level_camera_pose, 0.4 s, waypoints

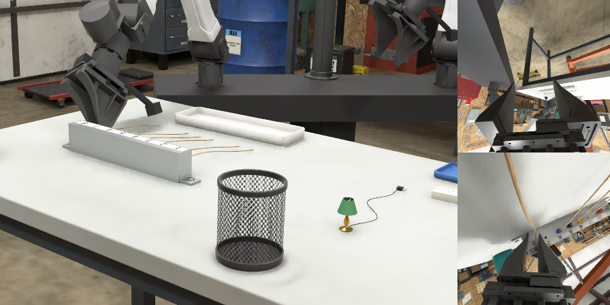R -210 366 1275, -19 58 -79, 69 -49 -53, 20. L 359 280 1645, -61 78 -11, 33 13 -93, 75. Camera 389, 1 30 96, 100 -3 0
R448592569481558421569451447020 L590570661439578489533513407075

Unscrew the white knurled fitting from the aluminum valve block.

R446590568493544411555427459017
